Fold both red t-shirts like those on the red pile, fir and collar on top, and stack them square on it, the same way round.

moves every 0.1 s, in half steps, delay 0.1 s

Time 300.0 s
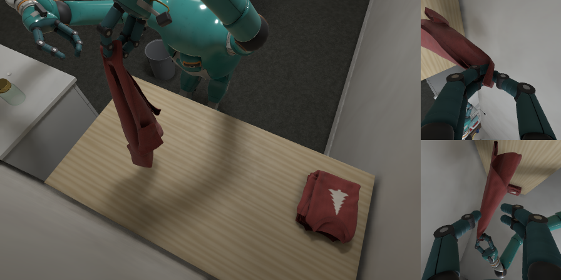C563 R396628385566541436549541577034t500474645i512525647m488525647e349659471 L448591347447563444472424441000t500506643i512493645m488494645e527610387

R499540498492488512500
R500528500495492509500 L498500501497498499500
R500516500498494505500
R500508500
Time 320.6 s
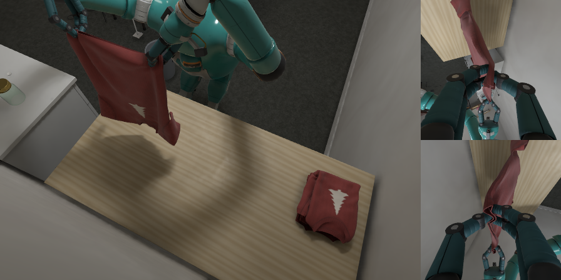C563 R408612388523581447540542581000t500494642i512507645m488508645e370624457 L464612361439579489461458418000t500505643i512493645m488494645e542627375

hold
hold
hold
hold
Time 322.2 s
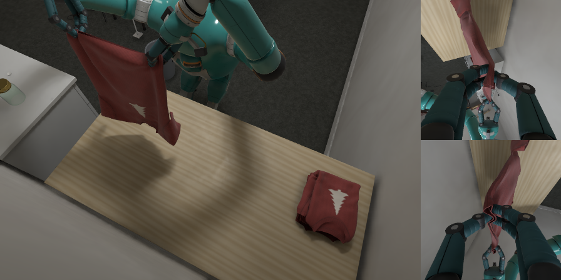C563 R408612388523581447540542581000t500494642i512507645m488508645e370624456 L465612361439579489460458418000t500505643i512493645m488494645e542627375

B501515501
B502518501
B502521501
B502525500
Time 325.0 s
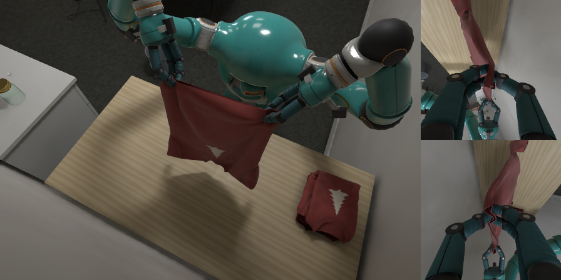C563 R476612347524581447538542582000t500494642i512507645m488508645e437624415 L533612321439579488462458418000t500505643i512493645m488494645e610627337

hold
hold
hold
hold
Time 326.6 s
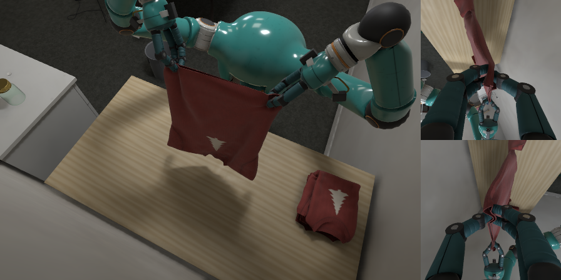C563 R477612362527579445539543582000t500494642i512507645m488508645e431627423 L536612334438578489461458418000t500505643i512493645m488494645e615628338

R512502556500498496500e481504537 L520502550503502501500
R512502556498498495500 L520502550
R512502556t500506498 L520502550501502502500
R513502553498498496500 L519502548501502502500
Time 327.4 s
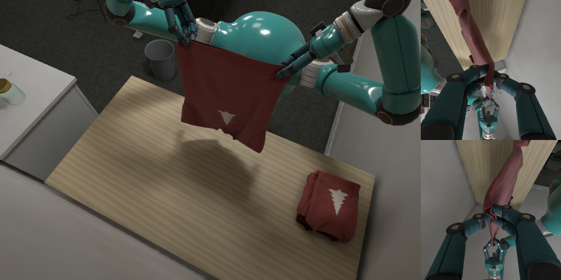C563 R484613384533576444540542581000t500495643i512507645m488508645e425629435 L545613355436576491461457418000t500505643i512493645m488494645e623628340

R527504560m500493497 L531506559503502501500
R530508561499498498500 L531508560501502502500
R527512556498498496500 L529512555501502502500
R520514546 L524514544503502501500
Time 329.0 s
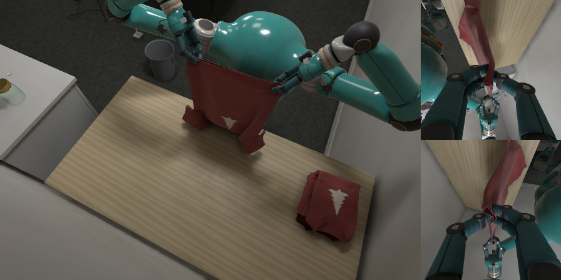C563 R487641391539578452541533585000t500495643i512507645m488508645e417641453 L548641362438578500458467415000t500505643i512493645m488494645e640640342

R481536462504502500500 L481536462
R480534461505500498500 L480534461503500497500
R479534457505500498500 L479534459503500497500
R478532455504502500500 L478532455503498497500
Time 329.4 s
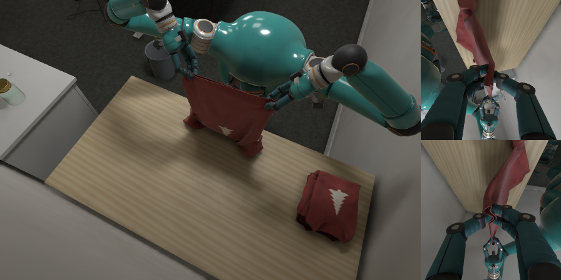C563 R483649383539580455541529586000t500495643i512507645m488508645e415644452 L544649354440580502458471414000t500505643i512493645m488494645e639643341

R478528455504502500500 L478528455503498497500
R479524457504500500500 L479524457503500497500
R480522461e499508483 L480520461503500497500
R485518467502500499500 L483516466
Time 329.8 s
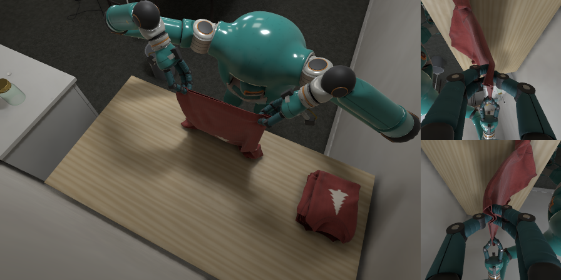C563 R478655373539582458541526587000t500495643i512507645m488508645e415648446 L539655344442582504457474413000t500505643i512493645m488494645e636647337

R486512473502502499500 L486512473502498499500
R488508479 L490510478
R493506485 L493506485
R496504491 L496502491
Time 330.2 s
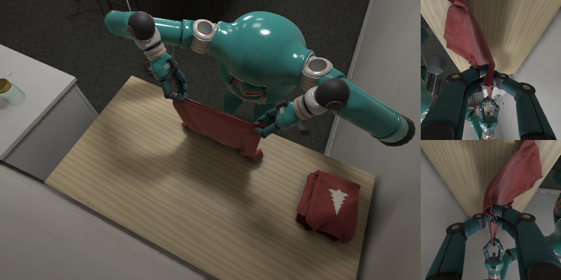C563 R475658367539582458542525587000t500495643i512507645m488508645e415649443 L536658338443582505458476413000t500505643i512493645m488494645e633649335

hold
hold
hold
hold
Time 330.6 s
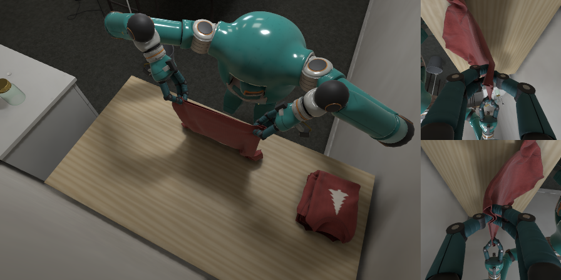C563 R475658367539582458542525587000t500495643i512507645m488508645e415649442 L536658337443582505458476413000t500505643i512493645m488494645e633649335

hold
hold
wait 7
R499502498502500499500 L499502498
R498504495 L498504495
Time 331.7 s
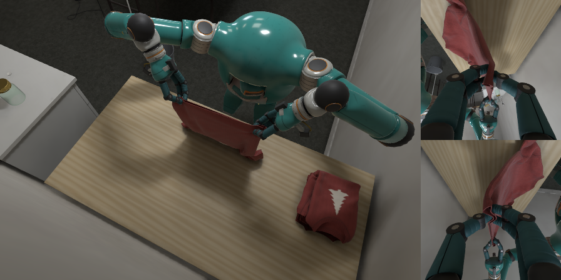C563 R475658367539582458542525587000t500495643i512507645m488508645e415649442 L536658337443582504458476413000t500505643i512493645m488494645e633649335

R495510489503502501500 L492510488502498499500
R493514484 L491514484
R489518476502504499500 L488518479501498497500
R488522473502504499500 L486524473503496497500
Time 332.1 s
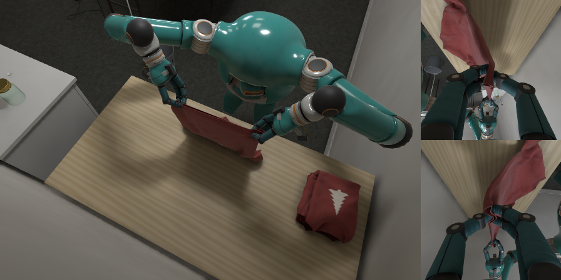C563 R474661364538583459543523587000t500495643i512507645m488508645e415650441 L535660335443582504459476412000t500505643i512493645m488494645e632650334

R484528470502504499500 L484528468504494498500
R483530466504504498500 L483530466502494499500
R485530465504506498500 L483530466501496497500
R485530465503506501500e502508484 L483530466503496497500
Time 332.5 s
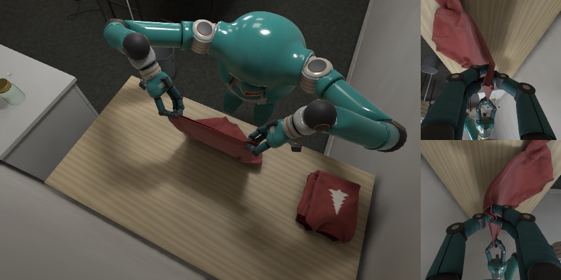C563 R471667357538583460546521586000t500495643i512507645m488508645e415653437 L531667328445583504462479410000t500505643i512493645m488494645e629653332

R485532465503504501500e502504486 L483530466504494498500
R485530465504504498500e503510481 L481532467504494498500
R485530465504506498500 L483532466501494497500
R483532466502506499500 L483532466501494497500
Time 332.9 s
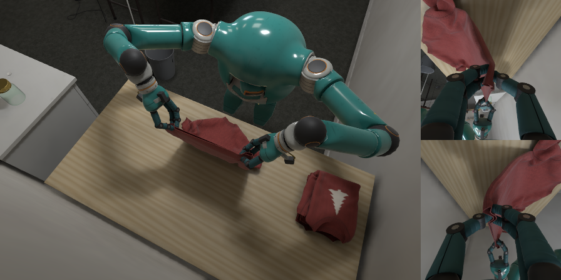C563 R467673349537584461549518585000t500495643i512507645m488508645e415655433 L527674320446584504465482408000t500505643i512493645m488494645e625656330

R484532468502506499500 L484530468502496499500e484506494
R485534467504506500500 L482530469504496498500
R485532467504504500500 L484532468503494497500
R485532467503504501500 L484534468501494497500
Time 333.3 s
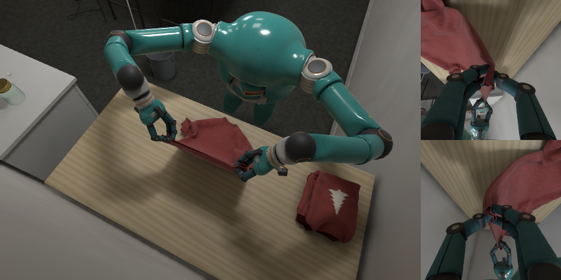C563 R464681342536585462553515583000t500495643i512507645m488508645e416658429 L524681313448585504467485407000t500505643i512493645m488494645e622658328

R484534468503506501500 L484532468502494499500
R484534470503506501500 L484532468501494497500
R486532469501508502500 L484534470498494496500
R485532467499508503500 L484534470497492497500
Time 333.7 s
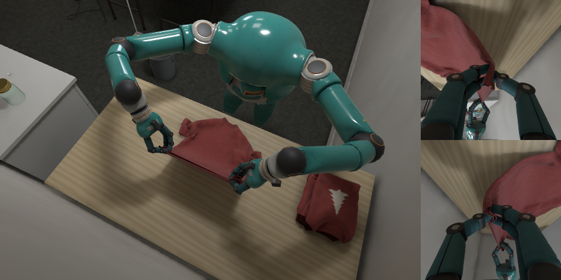C563 R460689334533586462557514581000t500495643i512507645m488508645e418662423 L520689305450586502472486405000t500505643i512493645m488494645e616662326

R486534469500506504500 L484534470497492499500
R484536470502508504500 L484534468497492499500
R484534470502508504500e508504483 L484534470498494496500
R486534469500508504500 L484534470498494496500
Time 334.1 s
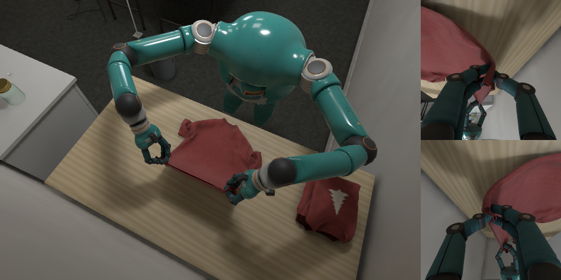C563 R457696328529587461560515578000t500495643i512507645m488508645e419665420 L517696299451587499476485404000t500505643i512493645m488494645e613664325

R486534469499506503500 L484534470497492497500
R487538471502506504500 L485538472497492497500
R485534472502508504500 L485536472497492499500
R487536471500508504500 L484536470499492498500
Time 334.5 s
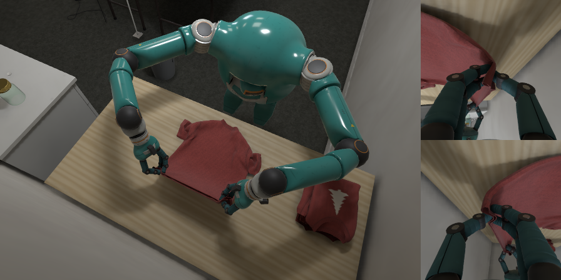C563 R454703321525588460564516575000t500495643i512507645m488508645e421667415 L514704292453588495481484403000t500505643i512493645m488494645e608666325

R487538471500508504500 L485536472498492496500
R485536472502508504500 L485536472497492497500
R487536471502506504500 L485538472497494497500
R487536471500506504500 L485536472497494497500
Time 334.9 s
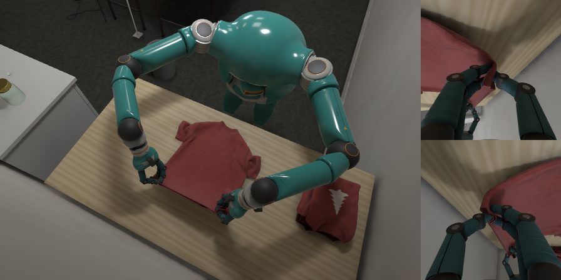C563 R451712315520589460568517572000t500495643i512507645m488508645e424670411 L510712286456589491486483402000t500505643i512493645m488494645e603670324

R488540473500508504500 L486538473497492497500
R489538474500508504500 L487538475496492495500
R489534476500506504500 L488536477496494495500
R490532478500506504500 L488530479497494497500
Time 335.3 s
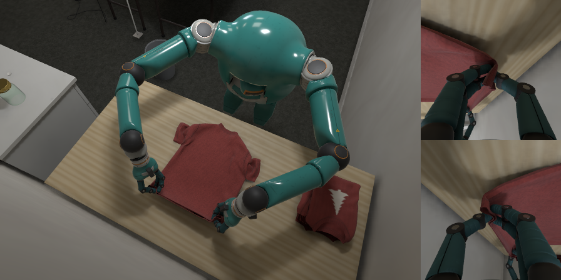C563 R448720309515590459571519568000t500495643i512507645m488508645e427674406 L508720280459590486490481402000t500505643i512493645m488494645e597673324

R490528483500506504500 L490526483497494499500
R492520488502504504500 L492520486497496499500
R496512491501502502500 L494514492499498498500
R498508495 L498508495499498498500
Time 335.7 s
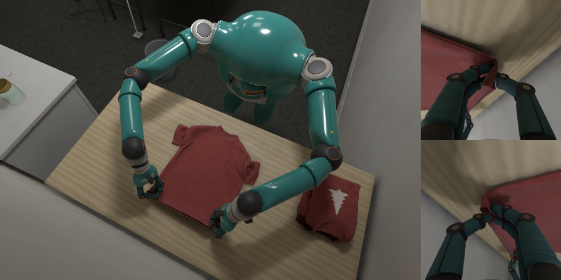C563 R446725305512591459572520566000t500495643i512507645m488508645e430676403 L506725276461590484493479402000t500505643i512493645m488494645e593675324

R499504498
hold
L500500500
hold
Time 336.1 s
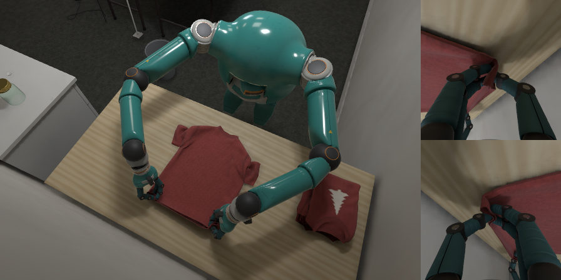C563 R446726305511591459572521566000t500495643i512507645m488508645e430677402 L505726276461591483494479402000t500505643i512493645m488494645e592676324

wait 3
L500500500502498499500
L500498500503496501500
L498496501504492500500
L499494503508486499500
L499492503511480500500
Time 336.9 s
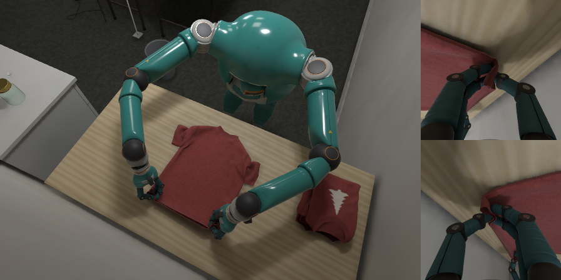C563 R446726305511591459572521566000t500495643i512507645m488508645e430677402 L505726276462591484497481402000t500505643i512493645m488494645e591675324

L496492502513478501500
L496492502513476501500
L497492503513474501500
L495492504515472500500
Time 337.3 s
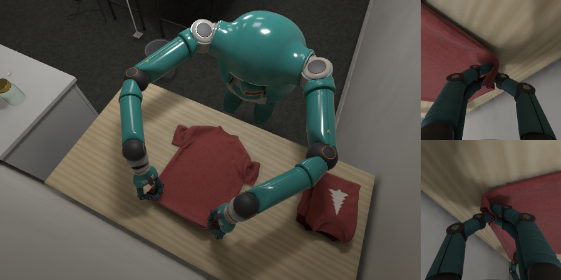C563 R446726305511591459572521566000t500495643i512507645m488508645e430677402 L505724276464592486513490401000t500505643i512493645m488494645e589674324

L495492502515474500500
L493492503515474500500
L495492504515474500500
L494494505515474500500
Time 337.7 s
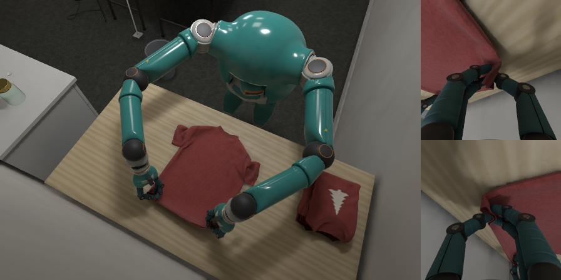C563 R446726305511591459572521566000t500495643i512507645m488508645e430677402 L504722277466594489533501406000t500505643i512493645m488494645e585673325

L493494503513474499500
L493494503507472497500
L492496506502472495500
L491496509499472494500
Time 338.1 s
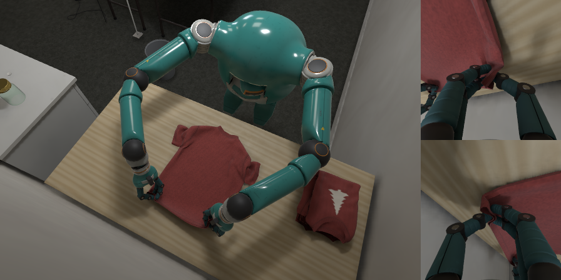C563 R446726305511591459572521566000t500495643i512507645m488508645e430677402 L502721278469595491552509415000t500505643i512493645m488494645e582671325

L491494509499470494500
L491494509499470494500
L489498509499472494500
L486496508499472494500
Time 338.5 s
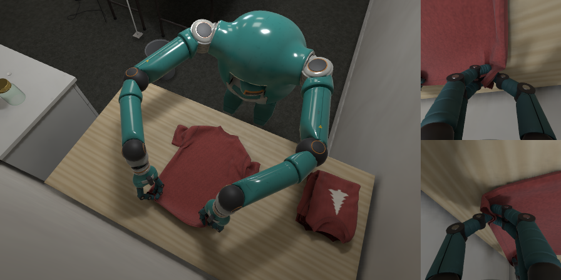C563 R446726305511591459572521566000t500495643i512507645m488508645e430677402 L501720280476596484570506429000t500505643i512493645m488494645e579669326

L486496508501470493500
L484498509501470493500
L484498509499470494500
L484500509496472495500
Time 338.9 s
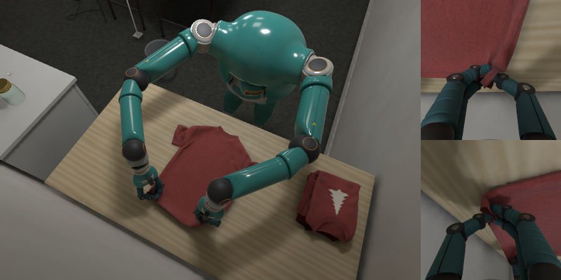C563 R446726305511591459572521566000t500495643i512507645m488508645e430677402 L498719281485597480584502446000t500505643i512493645m488494645e572667328

L481504511494472496500
L479506512493472494500
L477510512491472495500
L474514511489472496500
